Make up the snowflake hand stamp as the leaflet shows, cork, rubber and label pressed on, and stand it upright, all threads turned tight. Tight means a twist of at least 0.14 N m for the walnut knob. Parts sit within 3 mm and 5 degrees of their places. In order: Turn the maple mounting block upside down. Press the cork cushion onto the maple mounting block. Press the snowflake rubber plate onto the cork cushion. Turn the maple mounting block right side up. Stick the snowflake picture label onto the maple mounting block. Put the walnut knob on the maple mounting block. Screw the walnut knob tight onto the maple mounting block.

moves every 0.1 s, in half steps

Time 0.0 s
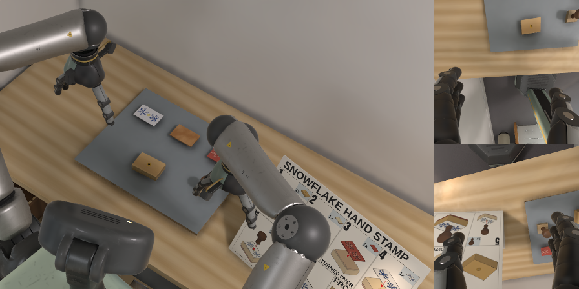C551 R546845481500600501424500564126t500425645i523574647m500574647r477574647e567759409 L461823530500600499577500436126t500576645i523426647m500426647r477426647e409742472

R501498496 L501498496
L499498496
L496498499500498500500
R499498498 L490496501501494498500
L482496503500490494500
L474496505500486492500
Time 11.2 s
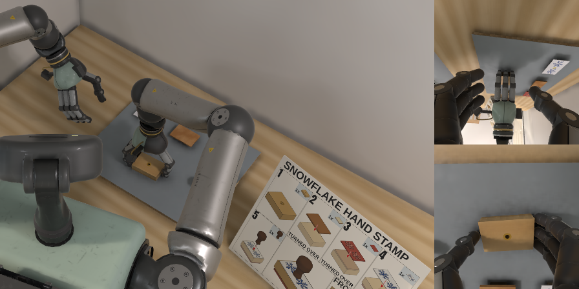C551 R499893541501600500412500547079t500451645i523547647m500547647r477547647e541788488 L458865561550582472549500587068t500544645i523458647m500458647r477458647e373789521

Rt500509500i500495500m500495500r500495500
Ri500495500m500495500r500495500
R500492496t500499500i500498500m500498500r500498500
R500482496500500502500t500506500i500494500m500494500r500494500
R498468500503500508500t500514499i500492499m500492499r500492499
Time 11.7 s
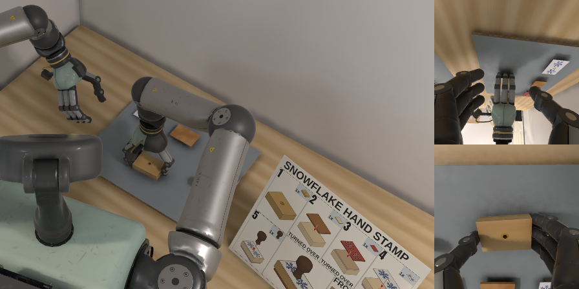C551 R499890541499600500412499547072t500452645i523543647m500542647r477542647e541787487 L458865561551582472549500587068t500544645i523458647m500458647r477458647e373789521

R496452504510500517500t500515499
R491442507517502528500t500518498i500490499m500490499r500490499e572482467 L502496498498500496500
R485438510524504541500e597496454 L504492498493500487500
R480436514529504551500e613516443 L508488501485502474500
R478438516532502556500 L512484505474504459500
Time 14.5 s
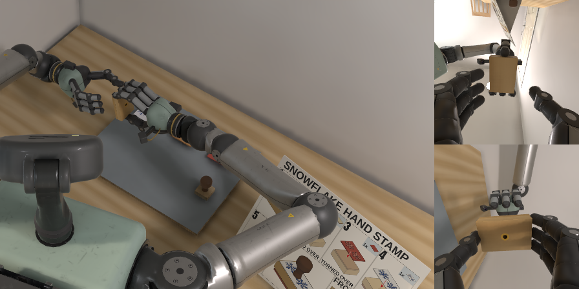C551 R483849554418520553483402511071t500453645i523542646m500542646r477542646e589817457 L470852562583481447554501584068t500544645i523458647m500458647r477458647e378833523

L538492464
L536490468500500502500t500498500i500502500m500502500r500502500
L527492477t500495500i500505500m500505500r500505500
L516494484t500492500i500509500m500509500r500509500
Lt500489500i500511500m500511500r500511500
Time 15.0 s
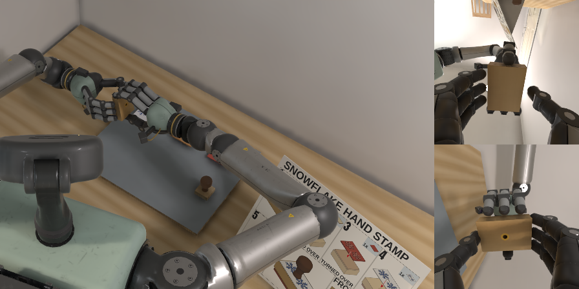C551 R483848554418520553483402511071t500453645i523542646m500542646r477542646e588817457 L477850556583482447555502584062t500541645i523461647m500461647r477461647e377837521

L502498496t500498500i500501500m500501500r500501500
Lt500494499i500502500m500502500r500502500
R498498496 Lt500489497i500505499m500505499r500505499
Lt500485496i500508498m500508498r500508498
hold
Rt500508500i500495500m500495500r500495500 Lt500485496i500510498m500511498r500511498
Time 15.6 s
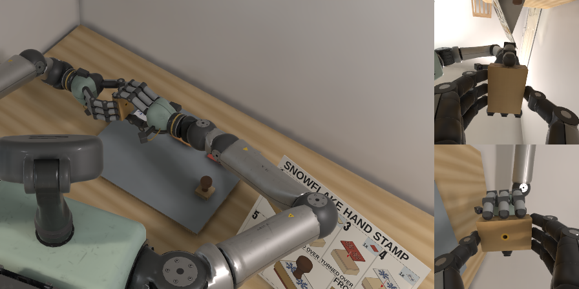C551 R483848554418520553483402511072t500452645i523542647m500542647r477542647e588817457 L478850555583482446555502584047t500532644i523467646m500467646r477467646e377837521

R500498496t500499500i500499500m500499500r500500501 Lt500486497
Ri500501500m500501500r500501500
Lm500510499
R500498496t500500501i500501500m500501500r500501500
Rt500499500i500502500m500502500r500502500
Rt500496500i500505500m500505500r500505500
Rt500492500i500509500m500509500r500509500
Rt500491500i500511500m500511500r500511500
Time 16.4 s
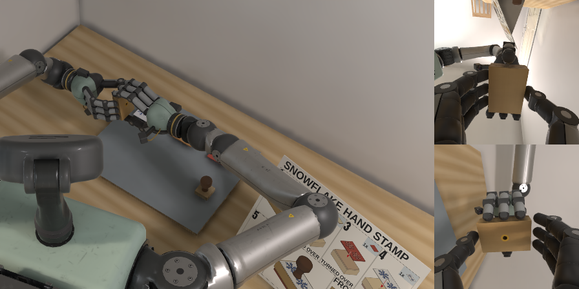C551 R483848554418520553483402511086t500446645i523550647m500550647r477550647e589817457 L478850555583482447555502584047t500533644i523468646m500468647r477468646e377837521

Rt500494500
hold
Rt500499500
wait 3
R502498496
R507496493
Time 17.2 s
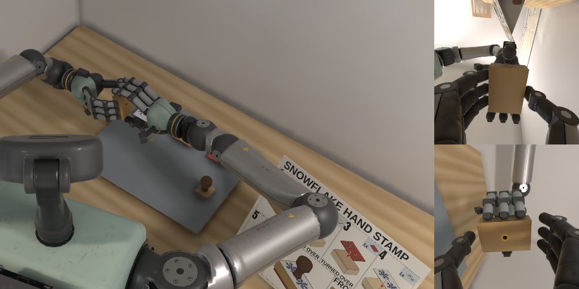C551 R483848554418520553483402511096t500442645i523556647m500556647r477556647e589817457 L478850555583482447555502584047t500533644i523468646m500468647r477468646e377837521

R515494488
R532494481500498498500 L498498498502500502500
R547496475501492492500 L496500500504500504500
R544496481503490490500 L496502500
R523496490 L496502498502500502500
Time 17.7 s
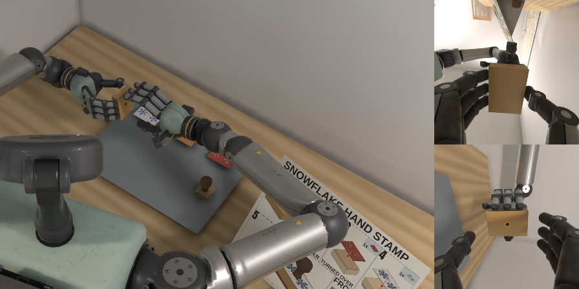C551 R492847550417523550478403509096t500442645i523556647m500556647r477556647e593815450 L477851556583484446555502584047t500533644i523468646m500468647r477468646e377835522

R504500496e500492502 L498500498e496496500
Le492498497
R502500498500498496500t500503500i500498500m500498500r500499500 L500500496502500502500
R524510501504484480500t500506500i500495500m500495500r500495500 L503508494508500515500
R546520505508468465500t500509500i500491500m500491500r500492500 L505518492517500528500
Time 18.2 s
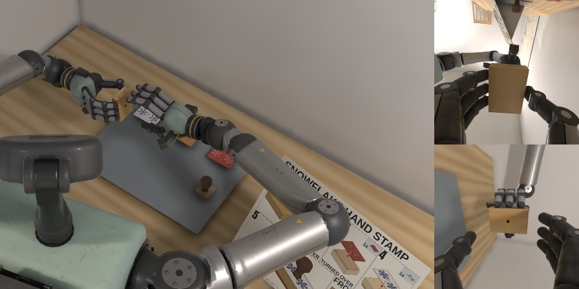C551 R494849549416528546471404506092t500444645i523554646m500554647r477554647e593811451 L478852555583490446555502584047t500533644i523468646m500468647r477468646e375833522

R555526510511458453500t500510500i500489500m500489500r500490500 L511528489528500541500
R555532514512454447500i500489500m500489500r500489500 L518536482535500552500e502406516
R555532516512452445500t500506500i500495500m500495500r500495500 L520538480536500556500e512400515
R553532514512452447500t500505499i500495500m500495500r500495500 L518538480534500556500
R553532514512452445500t500498500i500499500m500499500r500499500 L522538478536500556500
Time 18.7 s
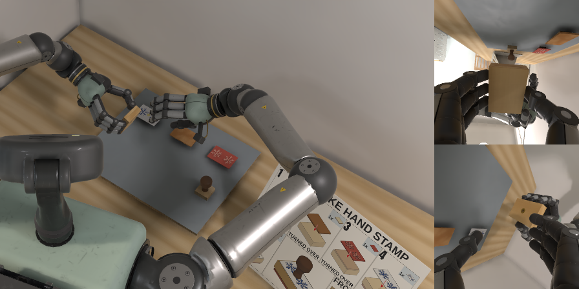C551 R509858553424563516435428476069t500455645i523542647m500542647r477543647e581792464 L482863551576543450554502584047t500533644i523468646m500468647r477468646e376810525

R551534513512452445500t500500499i500496500m500496500r500496500 L525540476536500556500
R551534515512452443500i500499500m500499500r500499500 L525538476536500556500
R551534515512452443500t500504500i500499500m500499500r500498500e389460561 L525538476538500556500t500484496i500508499r500508499
R545534515512454445500t500501500r500499500e396484555 L527540475538500556500
R534538518511456449500t500507500i500496500m500496500r500496500e400502552 L529542475536500556500
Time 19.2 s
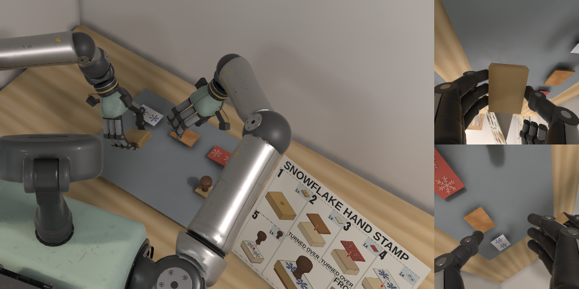C551 R524868557461592498428468439066t500456645i523540647m500539647r477540647e555778479 L488876546541587473553501585047t500533644i523468646m500468647r477468646e394792527

R517542526511460455500t500501500i500499500m500499500r500499500e402522550 L529542477535500554500
R498546534508466461500t500502500r500499500e402538548 L526544479535500552500
R482548536508472467500t500501500i500501500m500501500r500501500e405552544 L520546482528498541500
R476544538507476473500i500501500m500501500e409562539 L514548485519498528500
R475534530504484480500e427556528 L507546491508500515500
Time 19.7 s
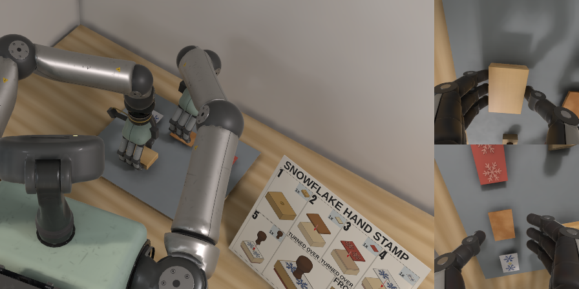C551 R524880566493600499443495418062t500459645i523538647m500538647r477539647e532787490 L493889543502600499552500585047t500533644i523468646m500468647r477468647e425787525

R482520518503490486500e448540517 L503536494t500488498i500506499m500507499r500507499e530514497
R491510507503494492500e473526509 L500524496502500500500t500496500i500502500m500502500r500502500
R498504498 L500510496t500501500i500499500m500499500r500499500
hold
Lt500500499i500499500m500499500r500498500
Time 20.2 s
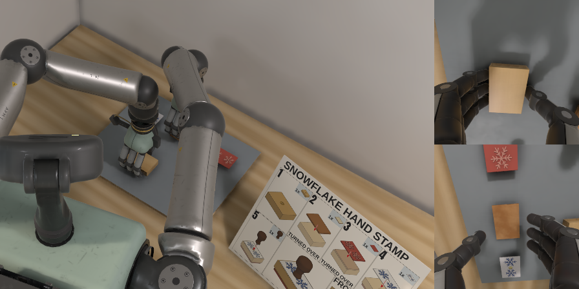C551 R522883569500600500447500415062t500459645i523539647m500538647r477539647e525791492 L493895542500600500553500585049t500535645i523467647m500468646r477467646e428788524

L500504496t500500499i500499500m500498500
Lt500502500i500496500m500496500r500496500
Lt500507500i500492500m500491500r500491500
Lt500509500i500489500m500488500r500488500
Rt500501500i500499500m500499500r500499500 Li500488500m500487501r500487501
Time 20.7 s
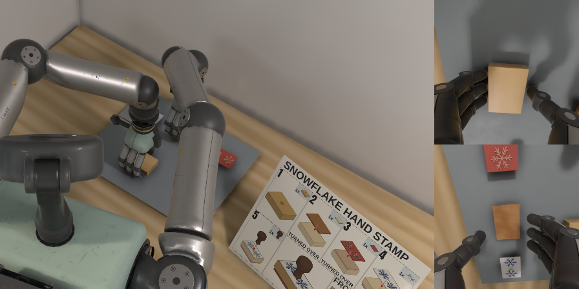C551 R522883569500600500447500415062t500459645i523539647m500538647r477539647e525791492 L493895542500600500553500585063t500541644i523461646m500461646r477461646e428788524

R498504496t500502500 L499494494t500504501i500490500r500489501
R500516498t500505500i500497500m500497500r500497500 L496482496i500493500m500492501
R500528498t500502500i500499500m500499500r500498500e493542509 L483460506497500494500i500501500m500498500r500498500
R500536496t500503500i500498500m500498500r500498500e491548509 L468444515492498485500i500504500m500503499r500504500
R498532496t500501500i500499500m500499500e493540507 L445440528486498476500m500505500r500505500
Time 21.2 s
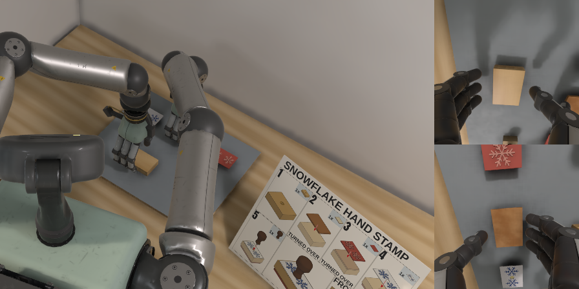C551 R523888569500600500447500415057t500462645i523537647m500537647r477537647e525797493 L490888544505600497552500585072t500544645i523455646m500454647r477454647e420784525

R498524496t500504500i500496500m500496500r500496500 L423440540481498468500i500503500m500504500
R498512496t500507500i500493500m500493500r500493500 L409442545478498463500r500503500
Rt500510500i500490500m500490500r500494500 L409442547476498461500
Rt500505500i500499500m500499500r500495500 L413446545478496463500r500501500
Rt500505500i500501500m500501500r500501500 L419452542479496466500
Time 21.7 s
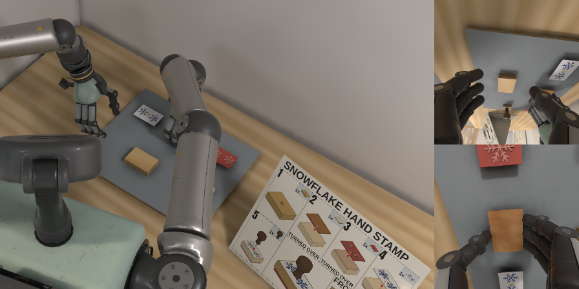C551 R522892569500600500447500415045t500468645i523531647m500531647r477531647e525800493 L468872556537591480550499587069t500544645i523457646m500458647r477458647e383786524

Rt500506498i500496499m500496499r500496499 L438462532483498472500e445510486
Rt500512497i500490498m500490498r500492498 L459474522488500483500
Rt500518494i500487497m500487497r500488497 L481484510495500491500
Rt500517495
Rt500517495r500488498
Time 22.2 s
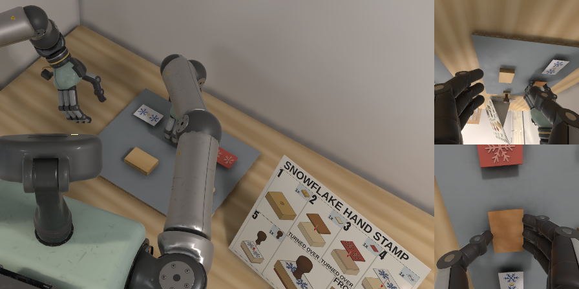C551 R522892569500600500447500415043t500471645i523531646m500531646r477531646e525799493 L458866561550582472549500587069t500544645i523457646m500458647r477458647e373787521

Rm500488498
Rr500489498
R502492496 L500498498
R502486496
R499470494
R493458487e498486498
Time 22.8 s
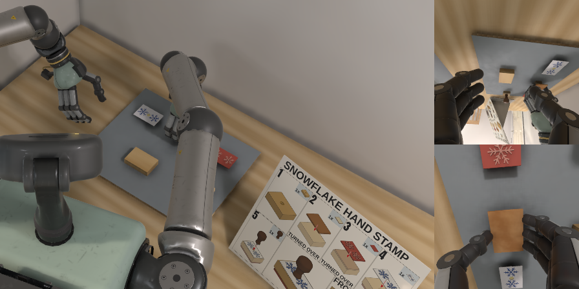C551 R522888569500600500447500415042t500470645i523531646m500531647r477531647e525797493 L458866562550582472549500587069t500544645i523457646m500458647r477458647e373787521

R479456474e513478495
R460464456e527468491
R444472438
R430484424
R424488422
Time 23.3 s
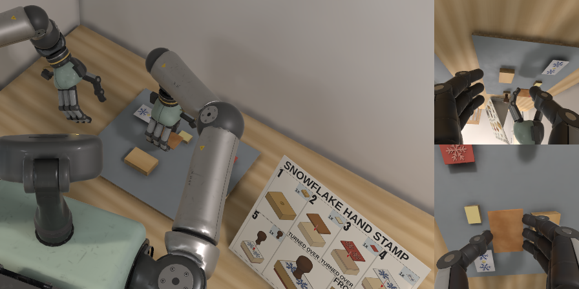C551 R508880555500600500447500415042t500470645i523531646m500531647r477531647e535787489 L458866561550582472549500587069t500544645i523457646m500458647r477458647e373787521

R423492426
R433498433
R446504444
R468508464
R484510480
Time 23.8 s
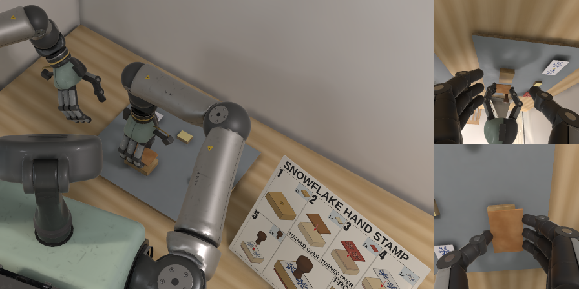C551 R493881542500600500447500415042t500470645i523531646m500531647r477531647e538785488 L458866562550582472549500587069t500544645i523457646m500458647r477458647e374787521

R495508491
hold
hold
hold
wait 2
R504498498
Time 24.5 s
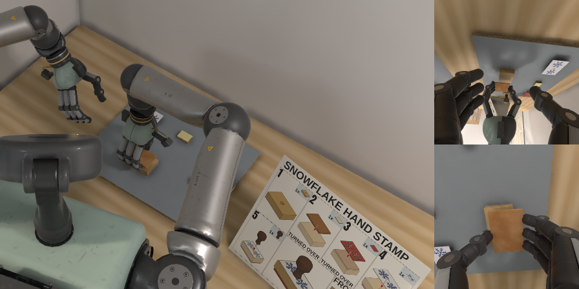C551 R493882542500600500447500415042t500470645i523531646m500531647r477531647e538786488 L458866562550582472549500587069t500544645i523457646m500458647r477458647e374787521

hold
hold
hold
R502506502
R501516508
R501528512
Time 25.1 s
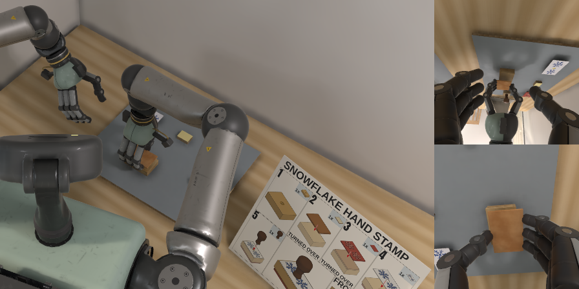C551 R493885543500600500447500415042t500470645i523531646m500531647r477531647e538787488 L458866562550582472549500587069t500544645i523457646m500458647r477458647e374787521

R501532514
R501528508
R500518500t500513497i500492499m500491499r500492499
R500508498t500505499i500497500m500497500r500497500
R502506496t500499500i500501500m500501500r500501500
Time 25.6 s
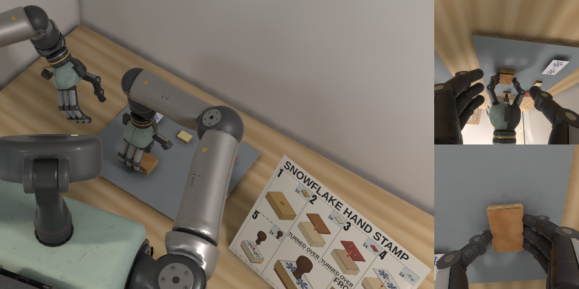C551 R493890545500600500447500415044t500470645i523531647m500531647r477531647e536791490 L458865561550582472549500587069t500544645i523457646m500458647r477458647e374787521

hold
Rt500499500i500501500m500501500r500501500
Ri500501500m500501500r500501500
Rt500497500i500503500m500502500r500503500
Rt500493500i500506500m500505500r500506500
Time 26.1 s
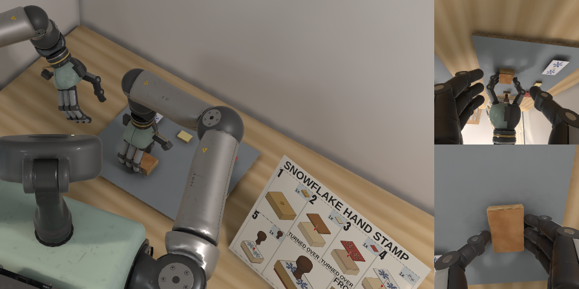C551 R493890545500600500447500415050t500466645i523535646m500534647r477535647e536792490 L458866562550582472549500587069t500544645i523457646m500458647r477458647e374788521

R500496496t500492500i500506500m500506500r500506500
R500482498t500494500i500503500m500503500r500502500
R502472500t500498500i500499500m500500499
R506472503m500499500e492482497
R511478511m500499500r500499500
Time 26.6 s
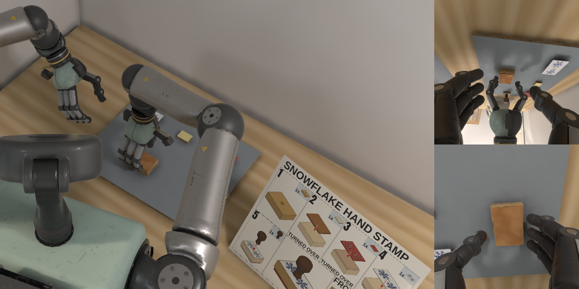C551 R494886546500600500447500415059t500461645i523538647m500537646r477538647e535789489 L458866561550582472549500587069t500544645i523457646m500458647r477458647e373787521

R518490522
R520502522
R513514511
R504520502
R500520498
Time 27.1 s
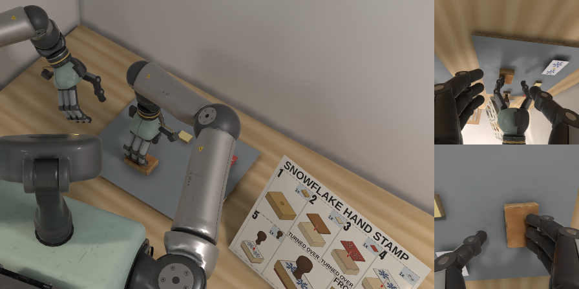C551 R497888550500600499447499415059t500461645i523537646m500537646r477538646e534790490 L458866561550582472549500587069t500544645i523457646m500458647r477458647e374787521

R500514496
R502502498
R506490505
R518486524
R525488533
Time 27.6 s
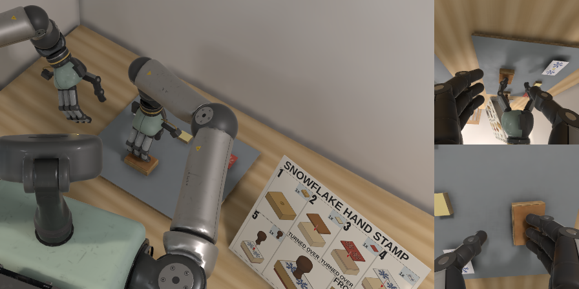C551 R499886554500600499447499415058t500461645i523537646m500537646r477537647e532790490 L458866562550582472549500587069t500544645i523457646m500458647r477458647e374788521

R516504520
R506516505
R502518498
R502516496
Rr500499500 L502500498
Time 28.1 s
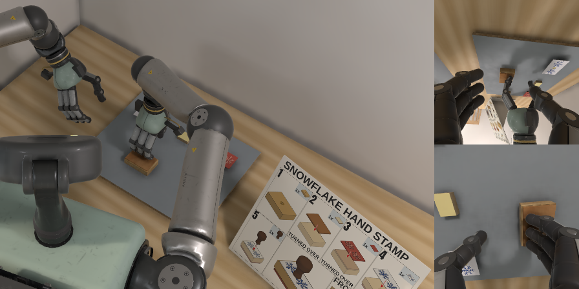C551 R500888556499600499447499415058t500461645i523537646m500537646r477537646e530792491 L458865561550582472549500587069t500544645i523457646m500458647r477458647e374787521

R502516498
hold
Ri500500501m500500501r500499501
R502512496
R502500496
R504486496t500499500i500502501m500502501r500501501
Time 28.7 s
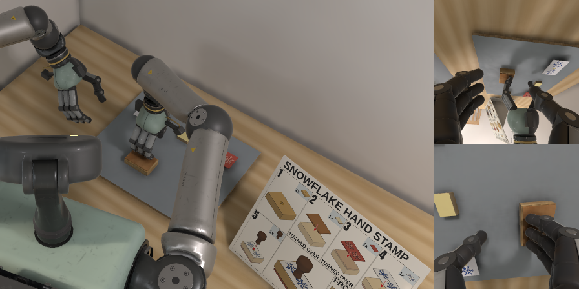C551 R500888556499600499447498415058t500461645i523537647m500537647r477537647e530792491 L458866561550582472549500587069t500544645i523457646m500458647r477458647e374788521

R513478495i500503501m500503501
R529472495i500502500m500502500r500502500
R557472492
R585478491
R608486491
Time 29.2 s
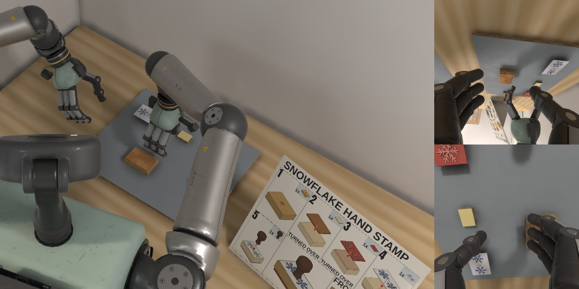C551 R512882555500600500447500415061t500460645i523539647m500539647r477539647e539788488 L458865561550582472549500587069t500544645i523457646m500458647r477458647e373787521

R618492490
R622494491e553490477
R616496490
R602498491
R577506492
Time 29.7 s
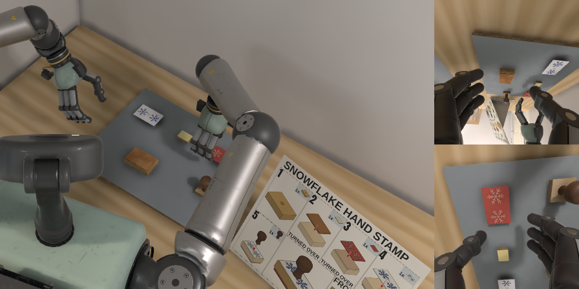C551 R542881553500600500447500415061t500460645i523539647m500539647r477539647e554785482 L458866561550582472549500587069t500544645i523457646m500458647r477458647e373788521

R549512493
R521512496
hold
hold
R500498496
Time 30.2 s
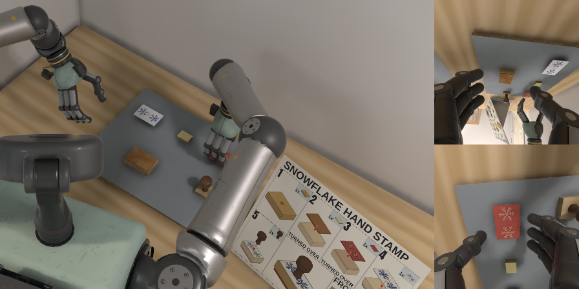C551 R549883553500600500447500415061t500460645i523539647m500539647r477539647e557787481 L458866562550582472549500587069t500544645i523457646m500458647r477458647e373788521

hold
R500502496t500501501i500498500m500498500r500498500
R500510498t500504500
R500520498t500500501i500499500m500499500r500499500e499526508
R500532498t500500499i500499500m500499500r500499500e501534508
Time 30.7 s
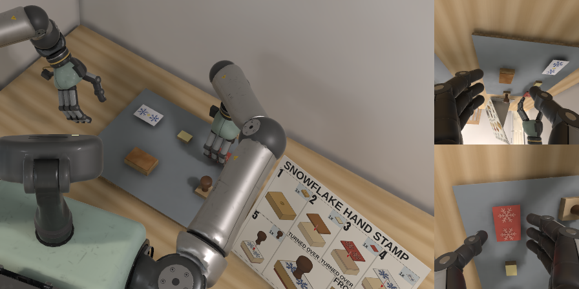C551 R549885553500600500447500415059t500462645i523538647m500538647r477538647e557789481 L458866561550582472549500587069t500544645i523457646m500458647r477458647e373787521

R502538496t500502500i500497500m500497500r500497500e501536508
R500530496t500506500i500494500m500494500r500494500
R500518496t500509500i500491499m500491499r500491499
Rt500505500i500495500m500494500r500494500
R500500498t500505500i500499500m500499500r500499500
